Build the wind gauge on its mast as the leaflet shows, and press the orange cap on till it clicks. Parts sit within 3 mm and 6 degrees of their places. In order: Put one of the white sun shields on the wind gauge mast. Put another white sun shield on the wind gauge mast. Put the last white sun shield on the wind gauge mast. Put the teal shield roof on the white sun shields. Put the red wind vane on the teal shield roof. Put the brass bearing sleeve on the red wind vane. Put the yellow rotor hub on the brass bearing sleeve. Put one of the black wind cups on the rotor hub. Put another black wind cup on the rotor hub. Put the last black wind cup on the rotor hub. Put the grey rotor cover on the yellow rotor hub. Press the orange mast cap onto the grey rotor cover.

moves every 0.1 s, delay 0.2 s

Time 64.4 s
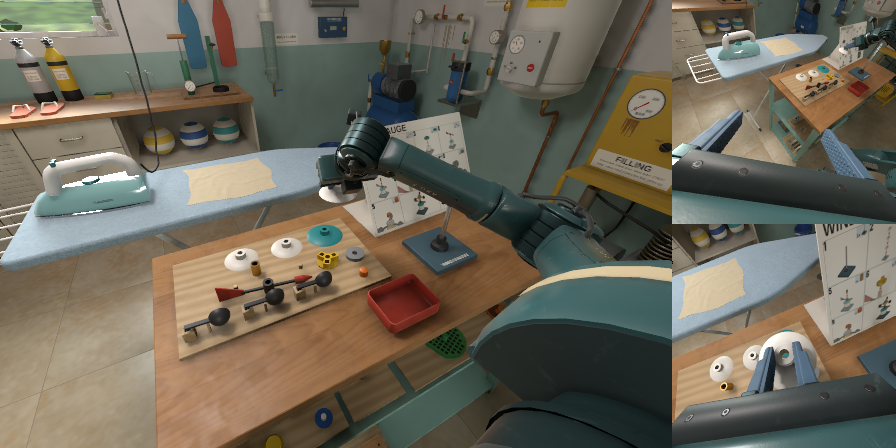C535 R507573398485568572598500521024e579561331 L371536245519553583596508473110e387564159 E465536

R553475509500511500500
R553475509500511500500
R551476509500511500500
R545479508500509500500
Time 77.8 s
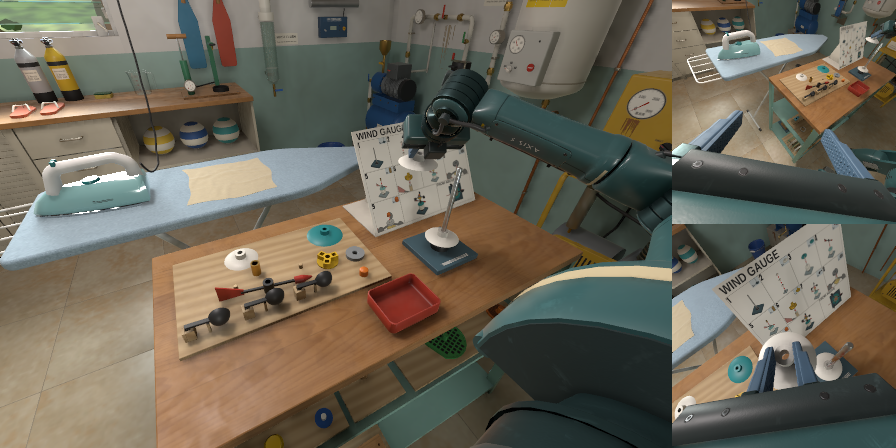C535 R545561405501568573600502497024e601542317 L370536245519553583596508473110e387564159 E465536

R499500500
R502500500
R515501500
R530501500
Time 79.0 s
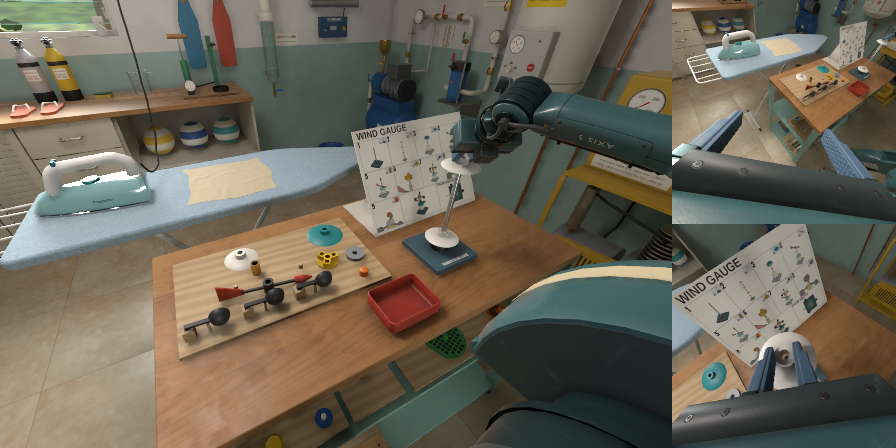C535 R568567405501568573600502497024e610532303 L371536245519553583596508473110e387564159 E465536

R500535501
R500543501
R500547500501500500500
R500547500
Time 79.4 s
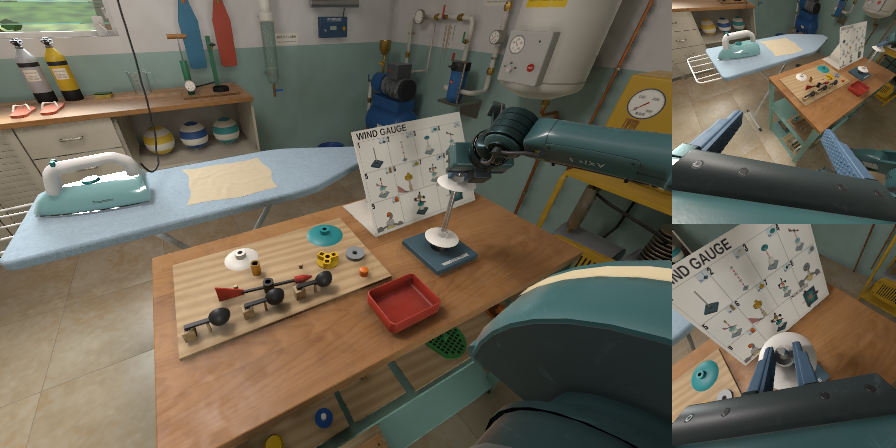C535 R568580405501568573600502497024e610532304 L371536245519553583596508473110e387564159 E465536

R500547500
R500546501
R501539500
R501530500
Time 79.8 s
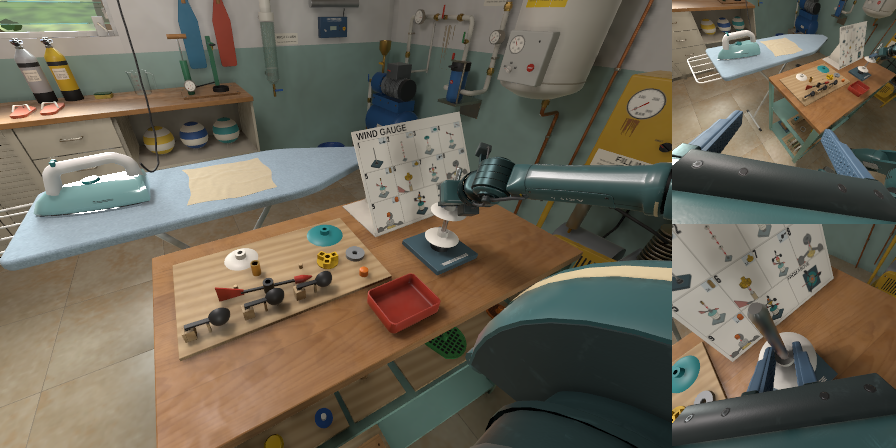C535 R568600405501568573600502497024e608535307 L371536245519553583596508473110e387564160 E465536

R501520501
R500513501
hold
R501502501
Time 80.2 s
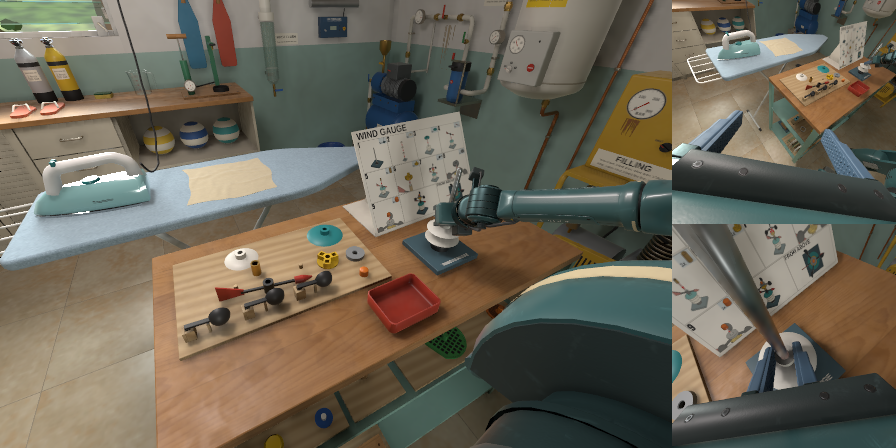C535 R568609405501568573600502497024e607538310 L371536245519553583596508473110e387564160 E465536

hold
hold
R501500501500501499523
hold
R500500500500500500500
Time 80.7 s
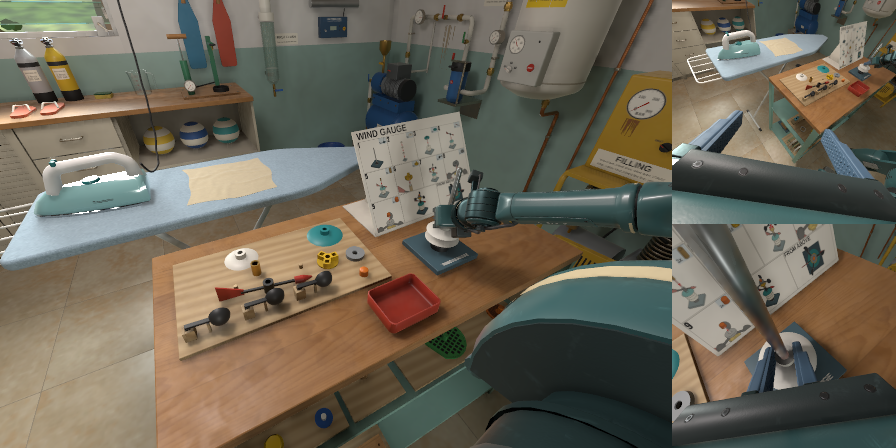C535 R568610405502568573600501496032e607539310 L371536245519553583596508473110e387564159 E465536

hold
hold
hold
hold
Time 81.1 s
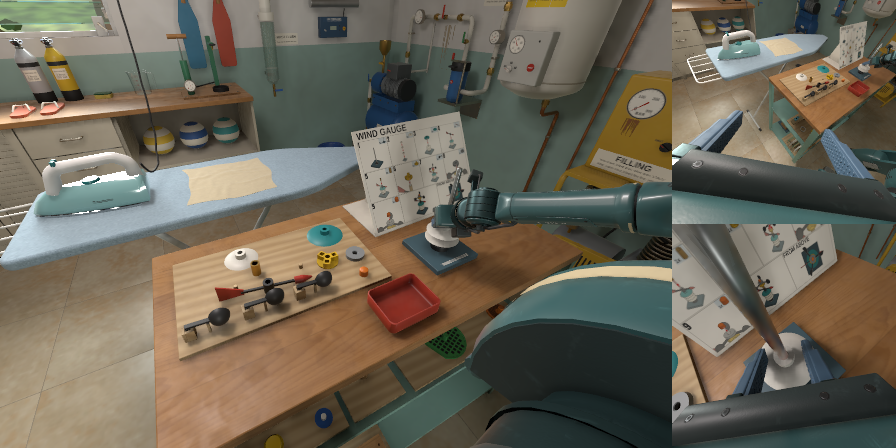C535 R568610405502568573600501496047e607539310 L371536245519553582596508473110e387564159 E465536

hold
R499491488
R494483477
R478482475500496500500
R460489480500493500500
R448498489500490500500
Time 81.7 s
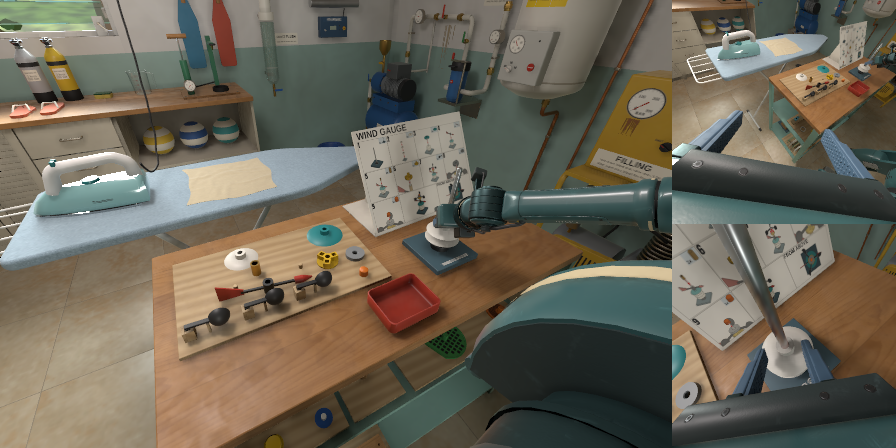C535 R564605398501568573600501498047e609534306 L370536245519553583596508473110e387564160 E465536

R442504496499488500500
R441507499499488500500
R441507498499488500500
R440507498500488500500e478524524
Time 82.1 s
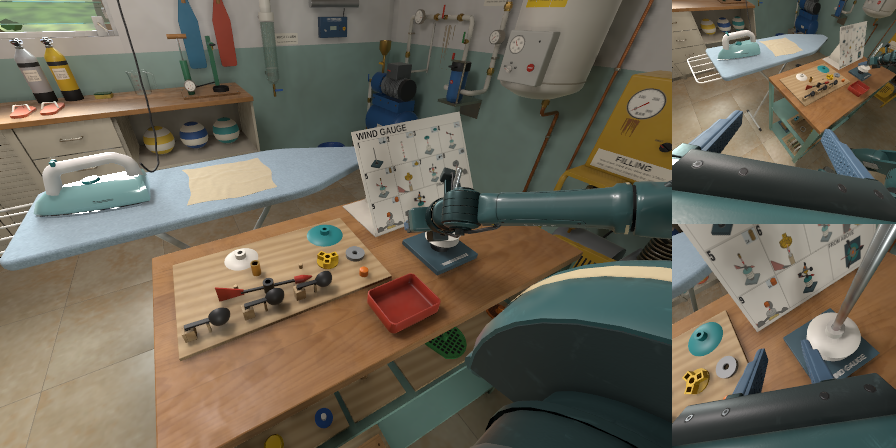C535 R541605395489569572599501514047e605542313 L371536245519553582596508473110e387564159 E465536

R440507499500488500500
R441506499500487500500
R442507498499487500500
R441506498499488500500
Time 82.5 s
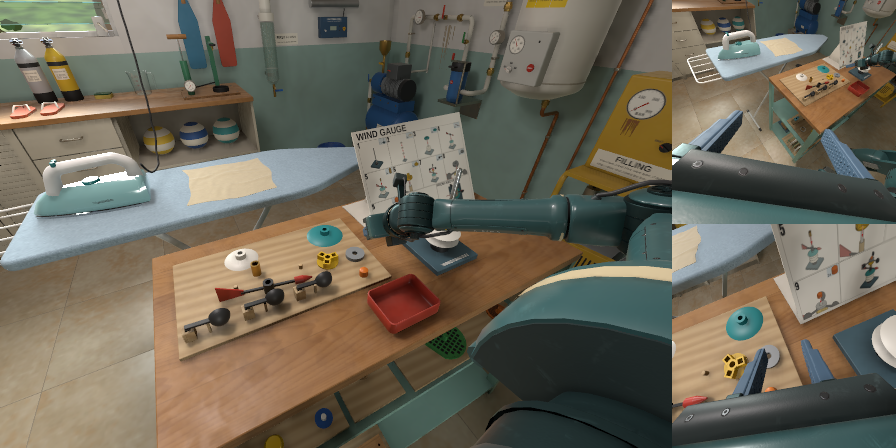C535 R514608394475569568594501534047e595552322 L371536245519553582596508473110e387564159 E465536

R441507498499488500500
R441507498500488500500e463516519
R441507498500488499500
R441506498500488499500
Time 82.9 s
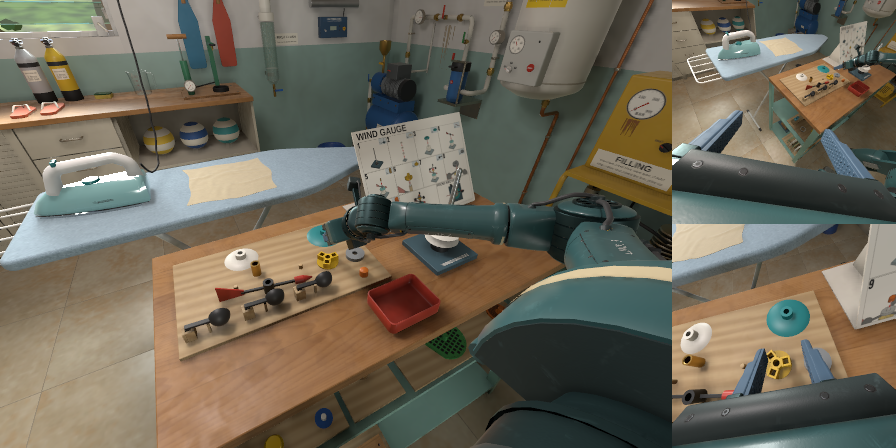C535 R492611393466570563588501547047e580560331 L371536245519553582596508473110e387564159 E465536

R442507497499487500500
R442506497499487500500
R442506497499488500500
R441506497500488500500e453504507
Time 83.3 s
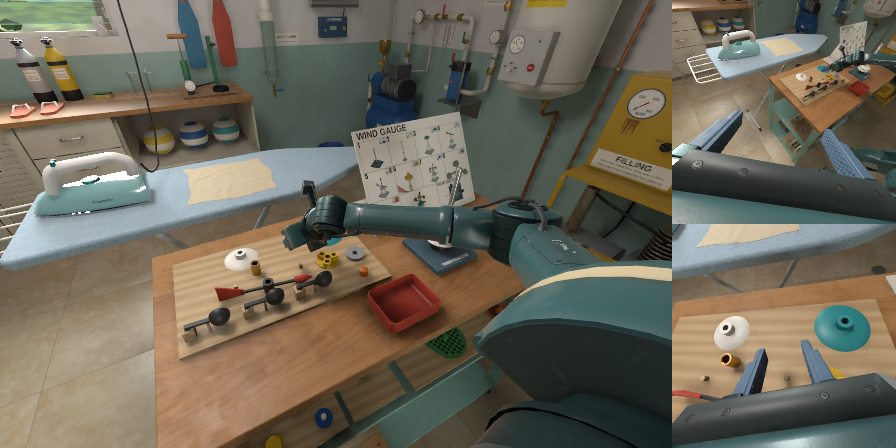C535 R467613392455570555578500563047e562565336 L371536245519553582596508473110e387564159 E465536

R444507497500488500500
R451505497500490500500
R462504498500492500500
R478502499500495500500
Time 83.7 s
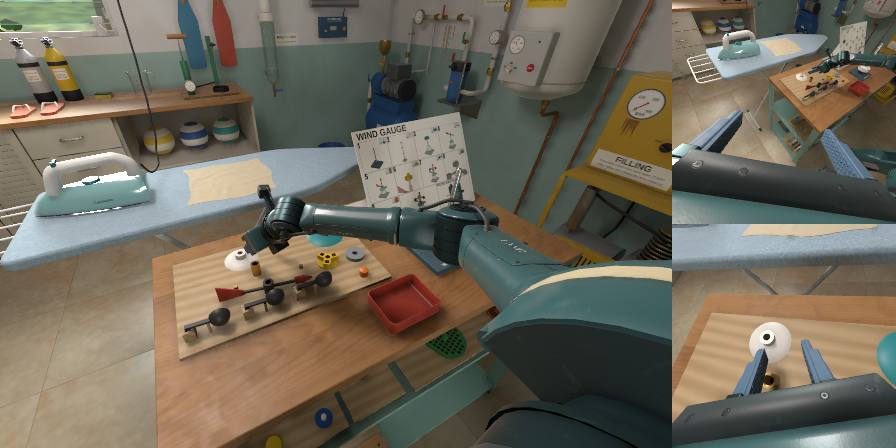C535 R444616391447571547567500574047e543567338 L371536245519553582596508473110e387564159 E465536

hold
R500500500
hold
hold
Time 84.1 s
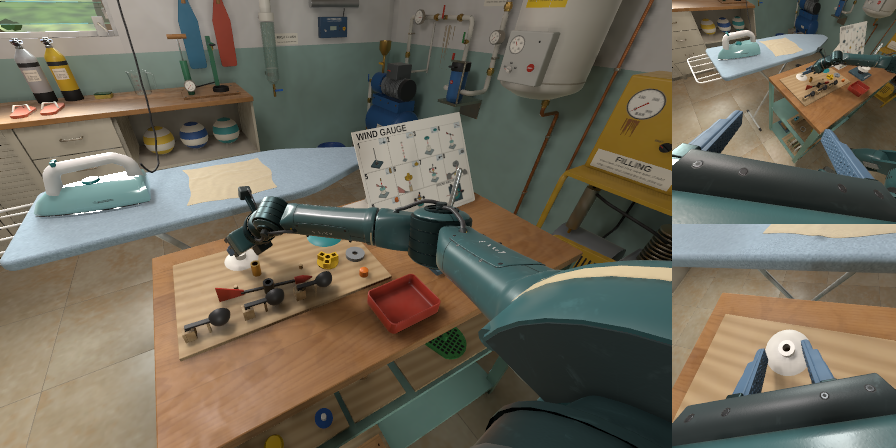C535 R438616390445571545563500577047e538567338 L371536245519553582596508473110e387564159 E465536

hold
R495507504
R491515508
R491517508
R495514506
R497512503
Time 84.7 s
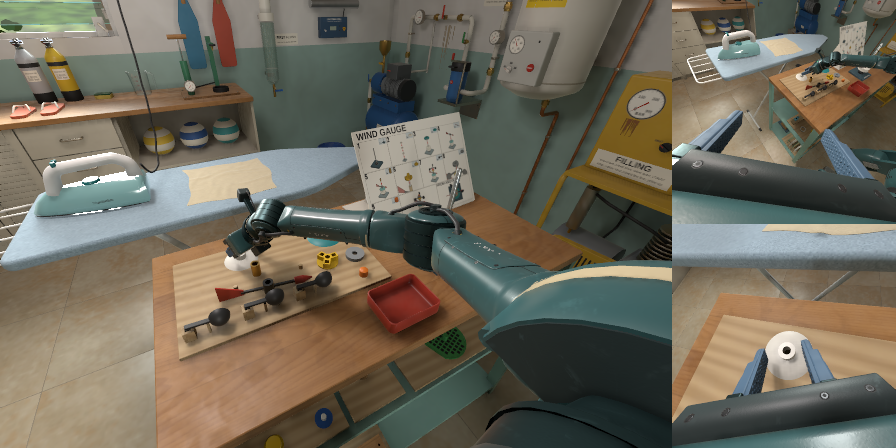C535 R436620392445571545563500577047e533569337 L371536245519553582596508473110e387564159 E465536

R499511501
hold
R500502500
hold
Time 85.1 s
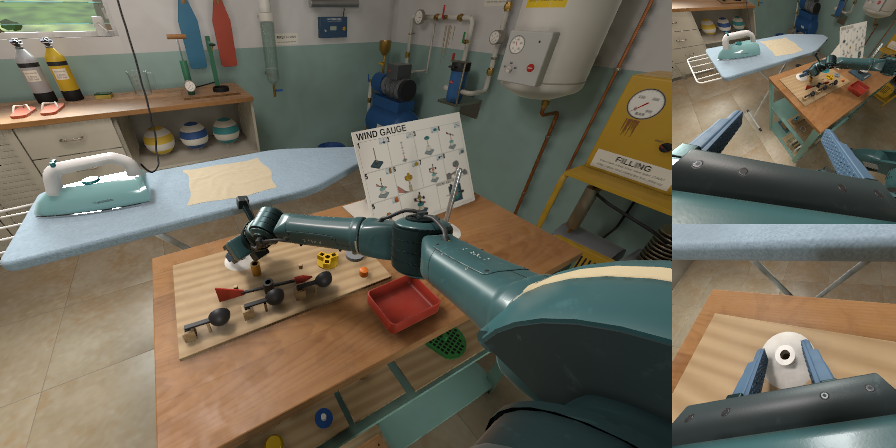C535 R435625394445571545563500577047e531571336 L371536245519553582596508473110e387564159 E465536

R500500500500500500460
R500499500500500500460
R500499500500500500460
R500500501500500500466
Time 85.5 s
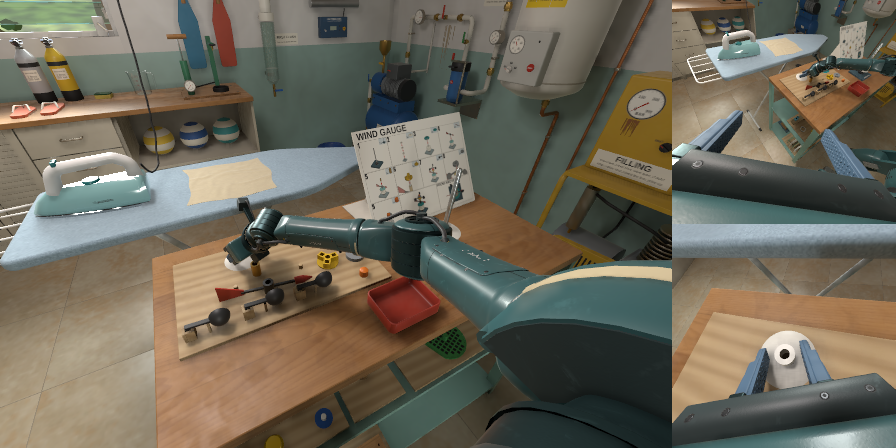C535 R435625394445571545563500577034e531571336 L371536245519553582596508473110e387564159 E465536

hold
R500500500
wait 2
R503485501500501500500
R509470503500502500500
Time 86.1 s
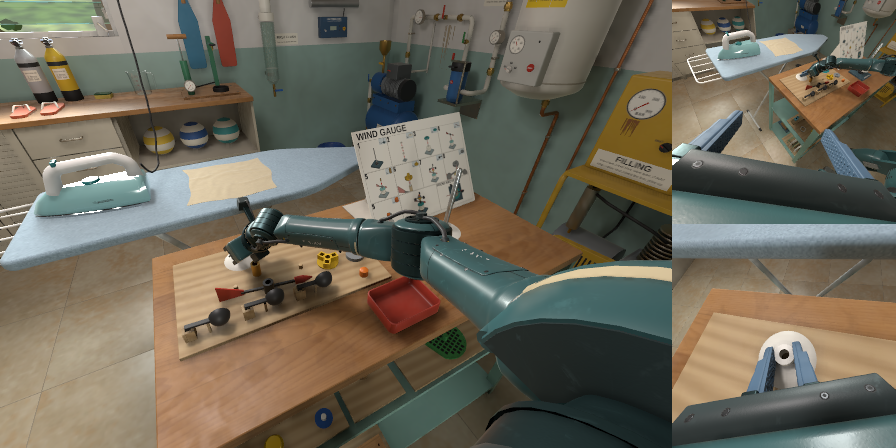C535 R435625394445571545563500577024e531571336 L371536245519553582596508473110e387564159 E465536

R524463509500506500500
R541468513500510500500
R550470516500513500500e540485506
R552472515500513500500e539484504
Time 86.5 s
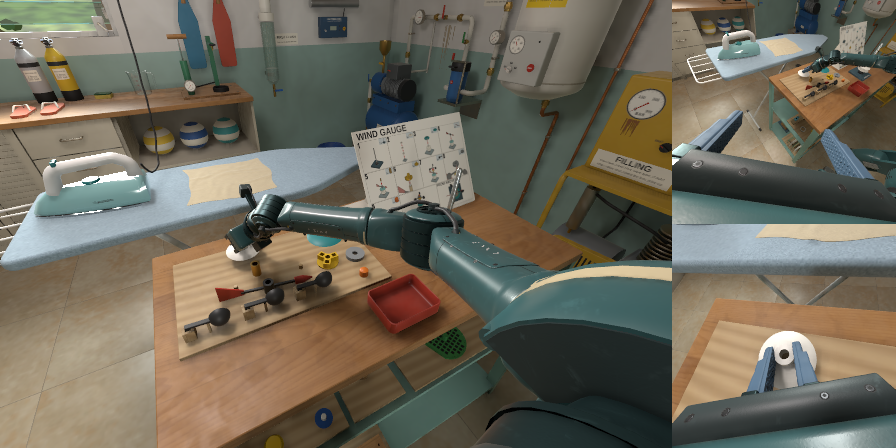C535 R442614396448571548568500573024e541566339 L371536245519553583596508473110e387564160 E465536

R552472513500513500500
R553472512500513500500
R553472510500513500500
R554472509500513500500
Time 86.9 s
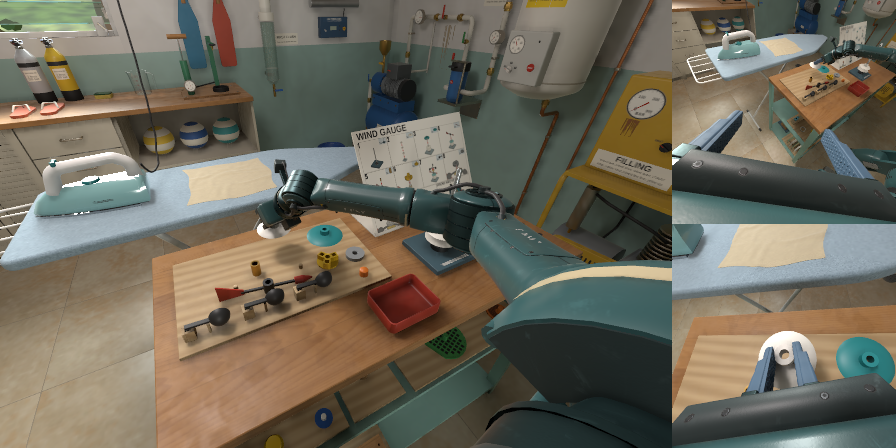C535 R463602402458570557580500559024e558560339 L371536245519553583596508473110e387564159 E465536

R554473507500513500500
R554472506500513500500
R554473504500513500500
R554473503500513500500
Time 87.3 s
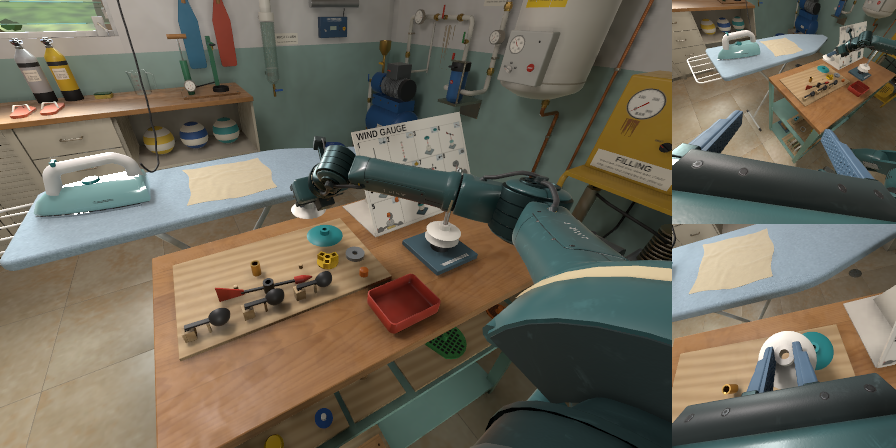C535 R489589406470570565591500541024e572554336 L370536245519553583596508473110e387564159 E465536

R554473502500513500500
R555473501499513500500
R555474500499513500500
R555474499500513500500
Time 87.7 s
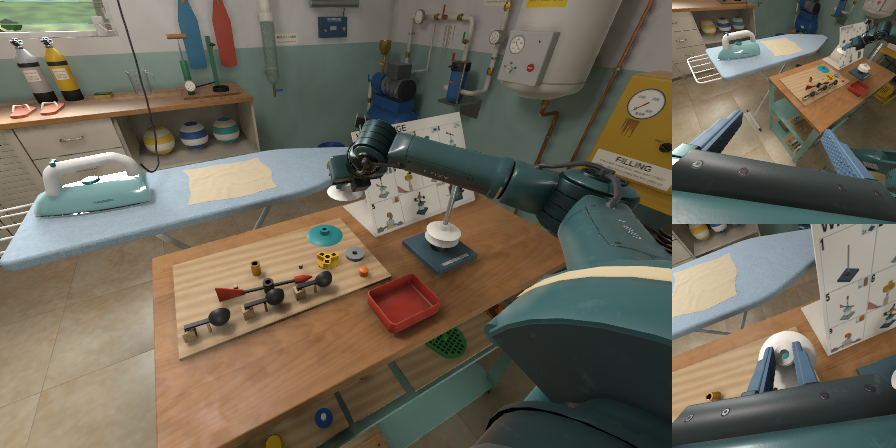C535 R511577407483571569597501524024e585548330 L371536245519553583596508473110e387564159 E465536

R555473497500513500500
R554474496500513500500
R548477495500511500500
R540482496500509500500
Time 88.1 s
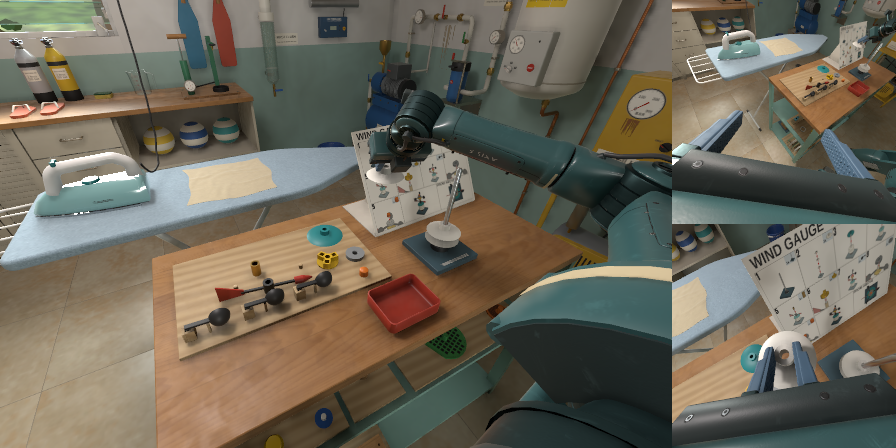C535 R532568406494571571600501507024e596543322 L371536245519553583596508473110e387564159 E465536

R524489498500506500500
R509496499
hold
hold
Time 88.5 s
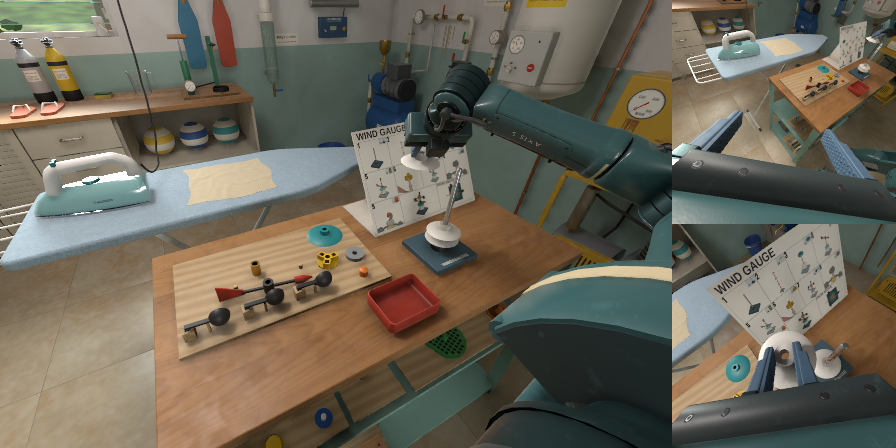C535 R545561405502571571600501496024e600541318 L370536245519553583596508473110e387564160 E465536

R513500500
R529501501
R543501501
R546502500
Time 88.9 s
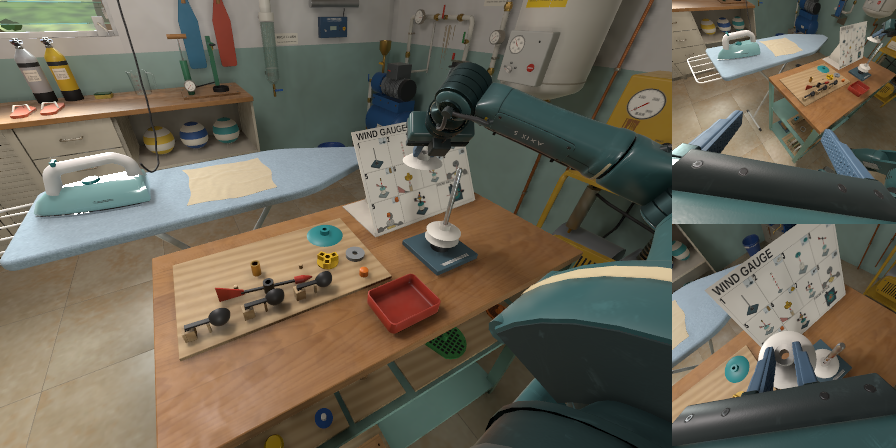C535 R549562405502571571600501496024e603540314 L371536245519553582596508473110e387564159 E465536

R538504500
R526507500
R513510500
R504512500e503501496
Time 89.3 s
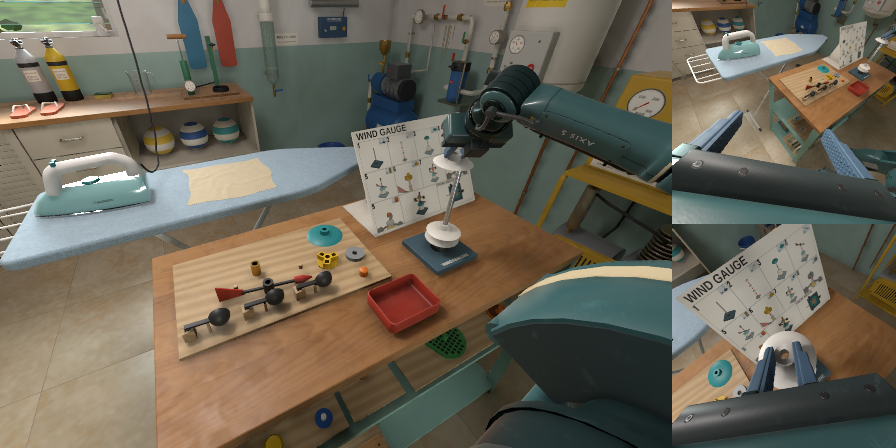C535 R566563405502570571600501496024e609536305 L370536245519553583596508473110e387564160 E465536

R500515500e502503498
R500519500
R500528500
R500538500
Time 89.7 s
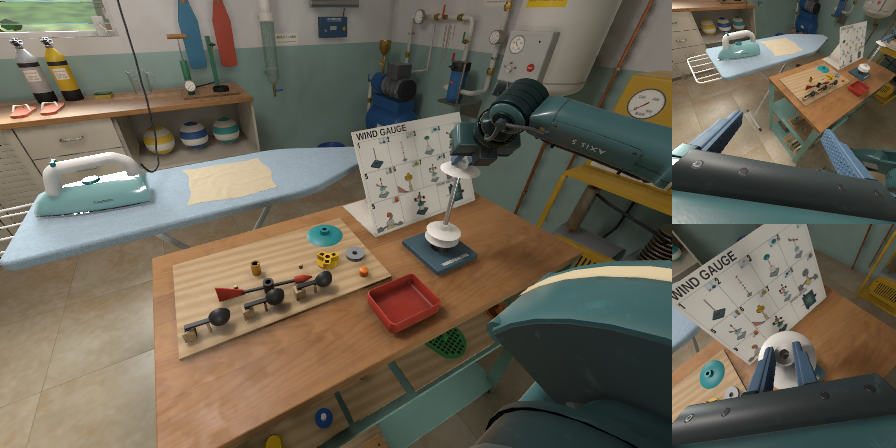C535 R568569405502570571600501496024e610537304 L371536245519553583596508473110e387564159 E465536

R500543500
R500544500
R500544500
R500542500
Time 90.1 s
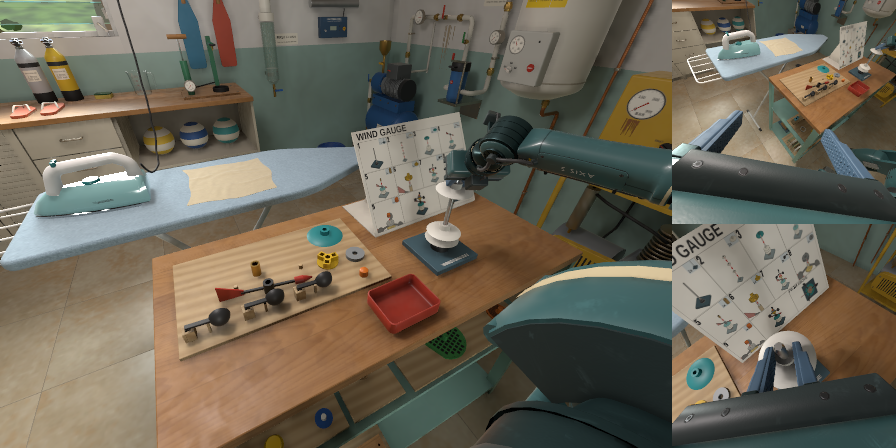C535 R568587405502571571600501496024e610537305 L371536245519553582596508473110e387564159 E465536

R500535500501500500500
R500526500
R500518500
R500511500
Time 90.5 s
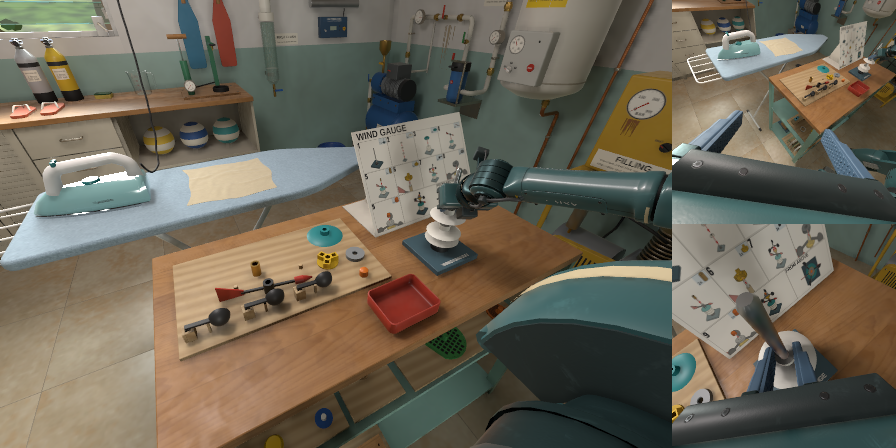C535 R568601405502570571600502496024e608538307 L371536245519553582596508473110e387564159 E465536

R500505500
hold
hold
R500501500500500500523
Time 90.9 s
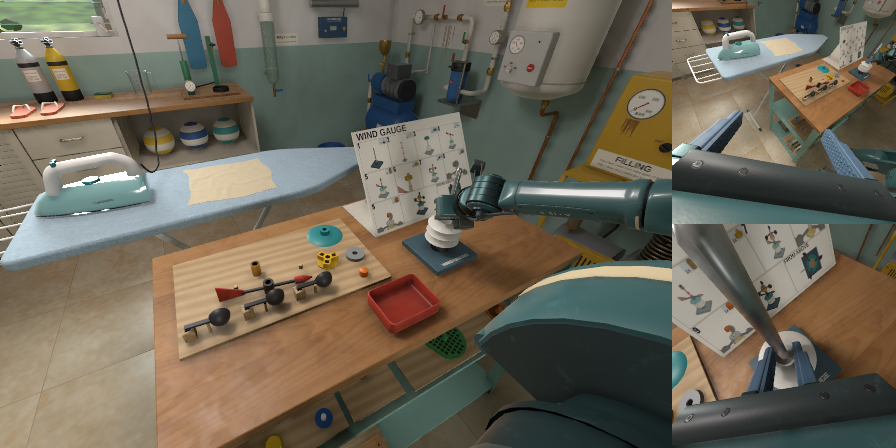C535 R568605405502570571600502496024e608539308 L371536245519553583596508473110e387564160 E465536

hold
hold
hold
hold
hold
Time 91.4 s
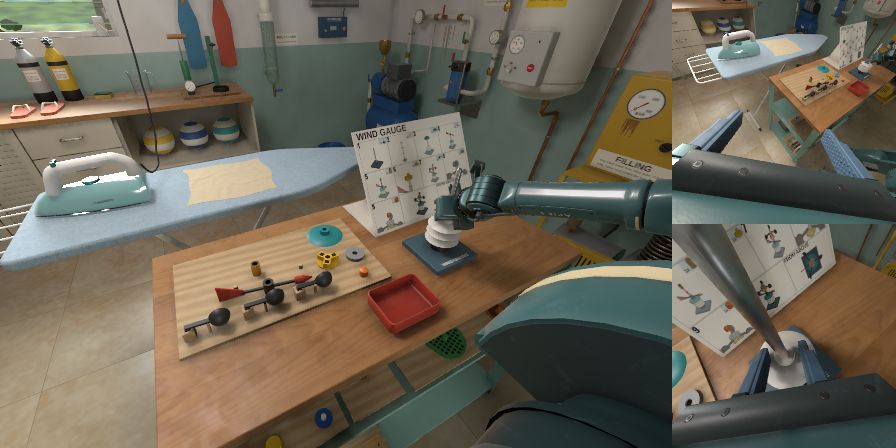C535 R568605405502570571600502496047e608539308 L371536245519553582596508473110e387564159 E465536

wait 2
R499491488
R495484478500499500500
R479485481500496500500
R460495492500492500500
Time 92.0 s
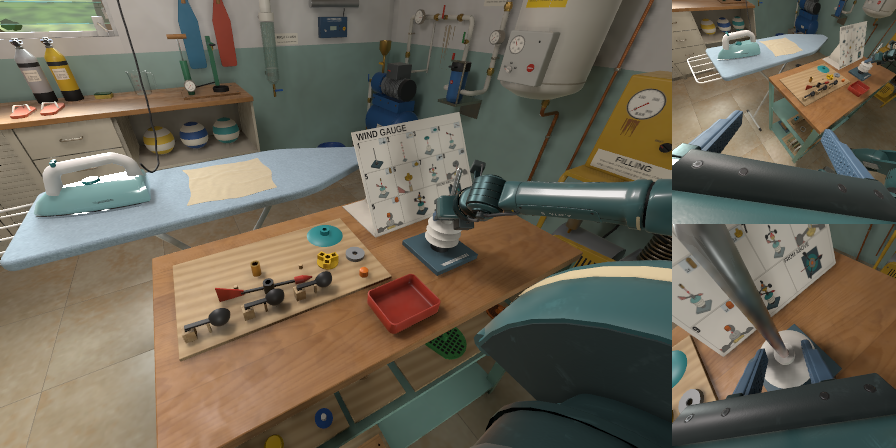C535 R567602400501570571600502496047e610537305 L371536245519553582596508473110e387564159 E465536

R447506505500489499500
R445512512500488499500
R444514515500488500500
R444514516501488500500
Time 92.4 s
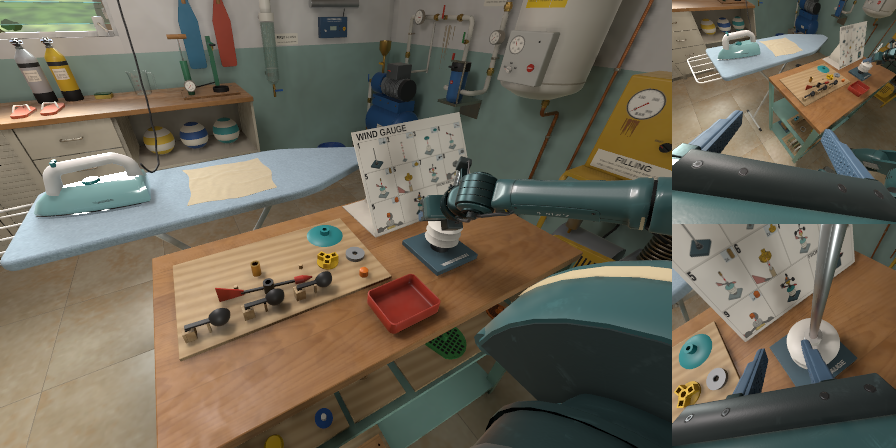C535 R551601400493570571600501508047e605541312 L371536245519553582596508473110e387564159 E465536

R444514516501488500500
R445514515501488500500e469516527
R445514514501488500500
R444513515501487500500
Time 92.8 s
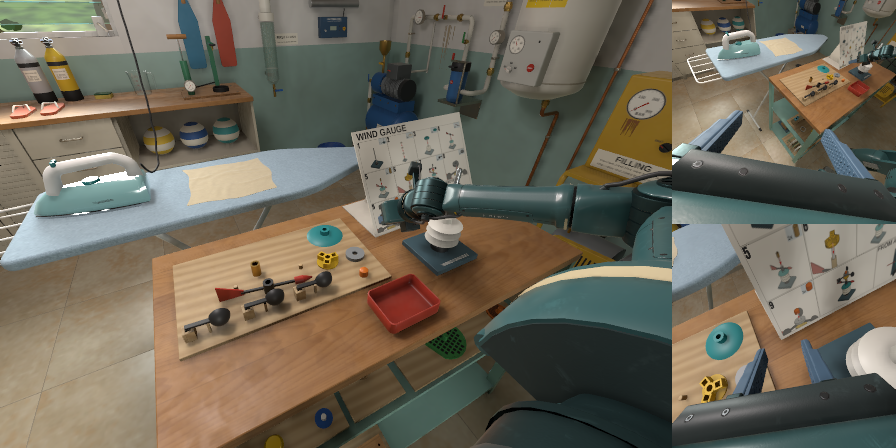C535 R527607406481569569597501525047e593550324 L371536245519553582596508473110e387564159 E465536

R444514514500487500500
R446514514500488500500
R454512512501490501500
R465509509501492501500
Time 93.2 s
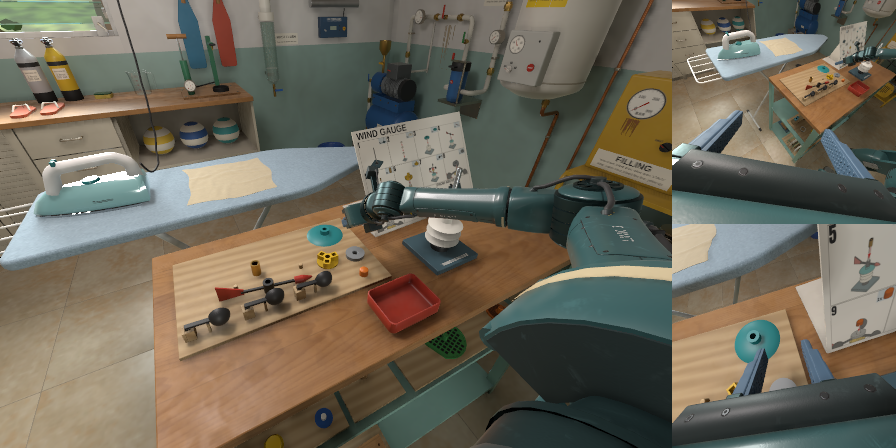C535 R504613412469569566591500543047e577556333 L371536245519553582596508473110e387564159 E465536

R481505505
R493501502500498500500
R500500500
hold
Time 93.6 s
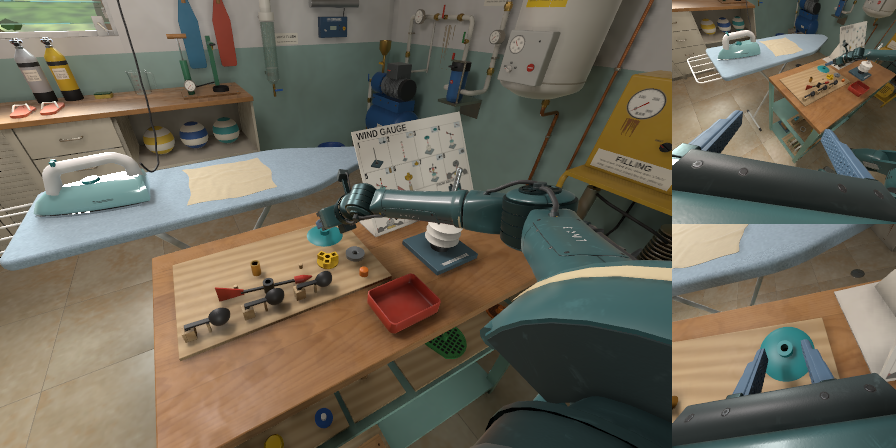C535 R491616415463568563586500551047e569558336 L371536245519553582596508473110e387564159 E465536

hold
hold
R497508505
R494515510
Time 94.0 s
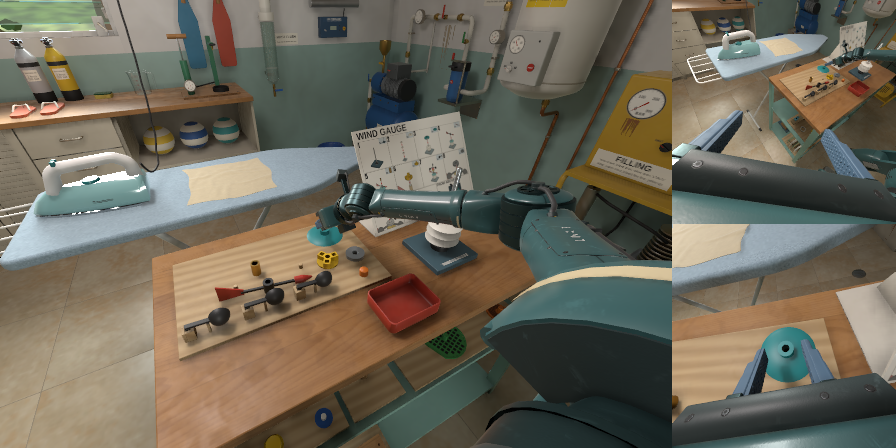C535 R491616415462568563586500551047e570558336 L371536245519553583596508473110e387564159 E465536

R493518510
R495515507
R498513504
R499510502
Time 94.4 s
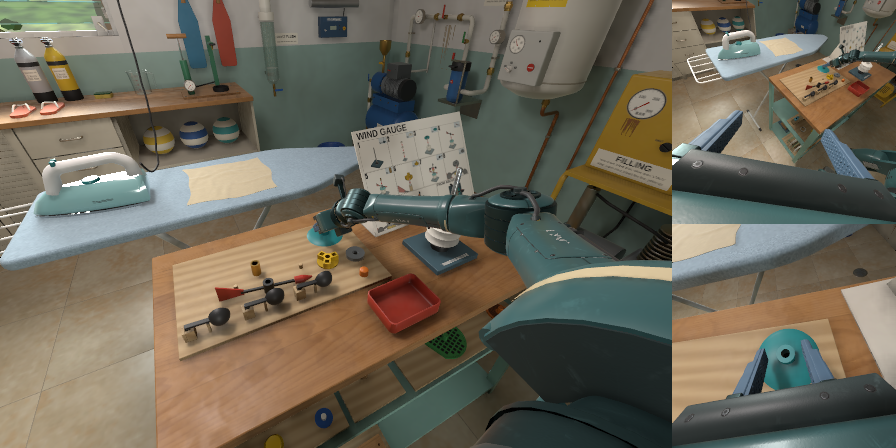C535 R489622419462568563586500551047e564561337 L371536245519553582596508473110e387564159 E465536

R500506501
R500502500
hold
R500500500500500500460
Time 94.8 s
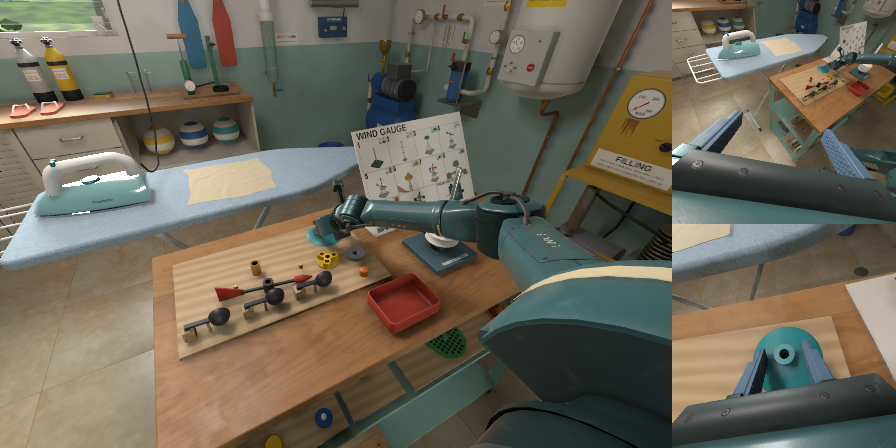C535 R489625420462568563586500551047e563563337 L371536245519553582596508473110e387564159 E465536

R500500500500500500460
R500500500500500500460
hold
hold
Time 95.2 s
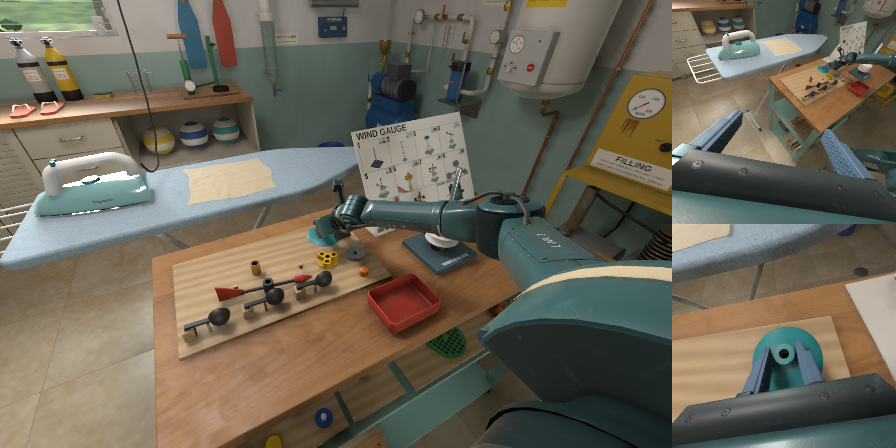C535 R489625420462568563586500551026e563563337 L371536245519553583596508473110e387564159 E465536

hold
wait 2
R502485499e506490501
R506470498500502500500e513483501
R519459496500506500500
